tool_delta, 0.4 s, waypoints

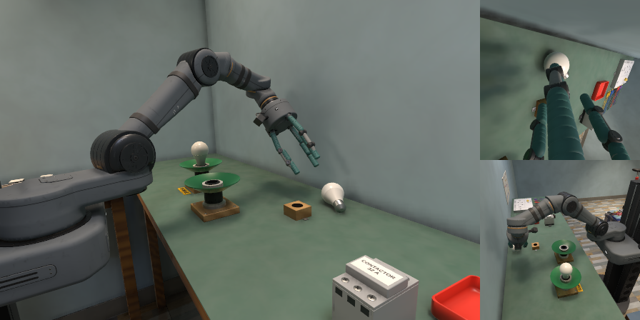R 181 174 733, 41 74 -54, 89 -45 6, 67. Camera 281, -1 21 98, 100 6 0

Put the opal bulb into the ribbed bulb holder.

R516505528494493475500
